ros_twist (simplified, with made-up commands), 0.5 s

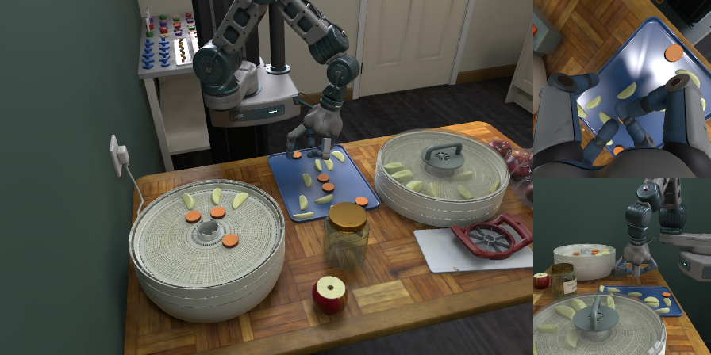R 398 159 97, -1 -31 -95, -3 95 -31, 39, tips 0 -62 158, 21 0 125, 0 -4 147, -21 0 125. Base. Camera 1352 -114 772, -79 12 -60, 18 98 -5

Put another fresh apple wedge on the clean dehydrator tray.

twist: {linear: {x: -0.109, y: 0.092, z: -0.091}, angular: {x: -0.08, y: -0.04, z: -0.31}}
gripper: {position: 0.039}
thumb: {thumb_x: 0.000, thumb_y: 0.000, thumb_z: 0.000}
index: {index_x: 0.000, index_y: 0.000, index_z: 0.000}
middle: {middle_x: 0.000, middle_y: 0.000, middle_z: 0.000}
ring: {ring_x: 0.000, ring_y: 0.000, ring_z: 0.000}
cmd_vel: {linear: {x: 0.000, y: 0.000}, angular: {z: 0.000}}
